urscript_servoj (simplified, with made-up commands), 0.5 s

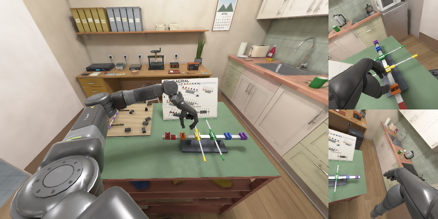R joints 130 28 -72 81 -92 109 -127, 444 -130 520, 0 0 -100, 100 0 0, 96, tips 15 -12 123, 21 106 124, 4 106 125, -13 107 122, -28 104 102. L joints 78 59 -73 97 106 -67 -13, 461 213 138, -24 -13 -96, -61 79 5, 24, tips 15 -27 125, 24 -67 126, 6 -66 125, -10 -40 66, -21 -39 59. Torso joints 311. Base. Head 38 36. Camera 75 55 556, 62 50 -61, 62 -79 -2
right: servoj([2.2764, 0.4928, -1.2528, 1.4128, -1.5974, 1.9025, -2.2229])
right: rq_move(0)
right: set_thumb([0.015, -0.012, 0.123])
right: set_index([0.021, 0.106, 0.124])
right: set_middle([0.004, 0.106, 0.125])
right: set_ring([-0.013, 0.107, 0.122])
right: set_little([-0.028, 0.104, 0.102])
left: servoj([1.3672, 1.0250, -1.2658, 1.6983, 1.8523, -1.1675, -0.2228])
left: rq_move(191)
left: set_thumb([0.015, -0.027, 0.125])
left: set_index([0.024, -0.067, 0.126])
left: set_middle([0.006, -0.066, 0.125])
left: set_ring([-0.010, -0.040, 0.066])
left: set_little([-0.021, -0.039, 0.059])
set_torso([0.311])
set_base([0.000, 0.000, 0.0000])
set_head([0.6654, 0.6295])

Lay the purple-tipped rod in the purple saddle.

right: servoj([2.2730, 0.4938, -1.2542, 1.4152, -1.5988, 1.9002, -2.2224])
left: servoj([1.3302, 1.2748, -1.2563, 1.6390, 1.9845, -1.2862, -0.5088])
left: rq_move(190)
left: set_thumb([0.015, -0.026, 0.125])
set_torso([0.312])
set_base([0.000, 0.000, -0.0003])
